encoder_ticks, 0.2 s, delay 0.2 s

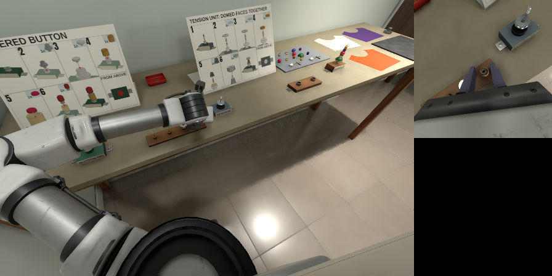R joints -56 99 89 136 122 71 -76, 709 -101 898, 63 -14 -77, -22 -98 0, 32. Torso joints 564. Base. Camera 244 -20 1351, 62 -16 -77, -26 -97 0
1410,3176,3062,3591,3432,2852,1187,32,564,0,0,2048

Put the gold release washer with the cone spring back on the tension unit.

1410,3176,3062,3591,3432,2852,1187,0,564,0,0,2048
